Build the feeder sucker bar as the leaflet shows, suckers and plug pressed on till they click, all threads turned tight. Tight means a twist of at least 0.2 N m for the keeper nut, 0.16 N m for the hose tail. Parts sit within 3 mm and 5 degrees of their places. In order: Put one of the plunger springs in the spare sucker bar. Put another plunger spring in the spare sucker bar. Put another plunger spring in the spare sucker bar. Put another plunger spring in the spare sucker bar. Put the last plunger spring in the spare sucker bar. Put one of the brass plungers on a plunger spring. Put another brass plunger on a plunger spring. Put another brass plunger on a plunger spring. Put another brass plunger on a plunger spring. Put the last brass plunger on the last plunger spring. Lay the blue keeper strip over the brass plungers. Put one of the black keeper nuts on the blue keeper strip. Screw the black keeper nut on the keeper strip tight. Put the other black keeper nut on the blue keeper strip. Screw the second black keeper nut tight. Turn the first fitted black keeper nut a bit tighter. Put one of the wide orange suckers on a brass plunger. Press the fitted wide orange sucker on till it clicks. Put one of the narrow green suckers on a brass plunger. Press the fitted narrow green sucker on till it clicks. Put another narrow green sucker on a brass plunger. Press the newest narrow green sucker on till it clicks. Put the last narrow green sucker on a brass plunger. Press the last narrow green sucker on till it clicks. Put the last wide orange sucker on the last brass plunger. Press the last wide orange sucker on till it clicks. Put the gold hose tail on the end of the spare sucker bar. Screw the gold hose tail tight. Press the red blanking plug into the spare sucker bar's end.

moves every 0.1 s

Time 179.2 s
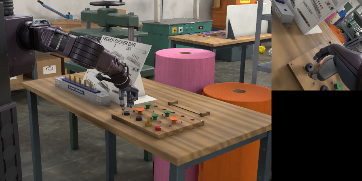C515 R491620633500600500552500585033t513517604i520562606m505562605r491534555l482533550e462551553

hold
hold
R499504501
R499508502
R500511502
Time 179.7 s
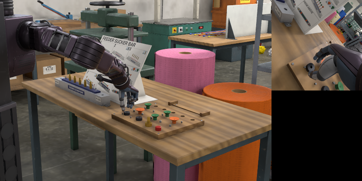C515 R491621633500600500552500585033t513517604i520562606m505562605r491534555l482533550e463551553

R500512501
R499511501
R499509501
R499505501
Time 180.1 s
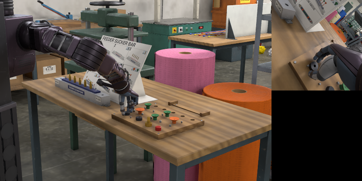C515 R491625633500600500552500585033t513517604i520562606m505562605r491534555l482533550e464553555

R500503501
hold
hold
R499500500m500501500
R499499500t500505500i500495500m500495500
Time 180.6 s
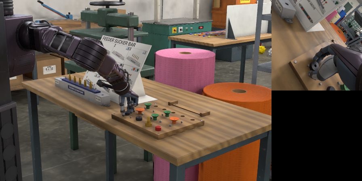C515 R491626633500600500552500585032t513517604i520562605m505561605r491534555l482533550e464553555

R500498501m500495500
Ri500494500m500495500e498503498
Rt500504500i500495500m500495500
R499500501t500504500i500495500m500495500
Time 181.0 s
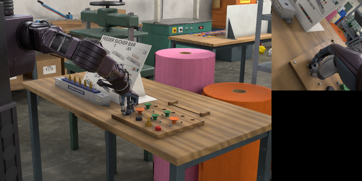C515 R491626633500600500552500585022t513521604i520556606m505556605r491534555l482533550e463554554

Rt500499500i500494500m500499500
Rt500503499i500498499m500499499
Rt501509498i500497499m500497499r500500498l500500498
Ri500499499m500497499l501500498
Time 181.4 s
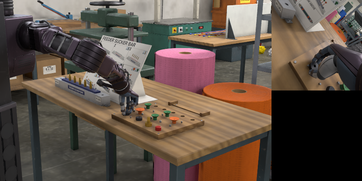C515 R491626633500600500552500585021t513521604i520554605m505555605r491534555l482533550e463554554

Rt501508498i499498499r500500497
Ri499497499m500496499l501500498
Ri499496499r500500498
Rr500500498l500500498
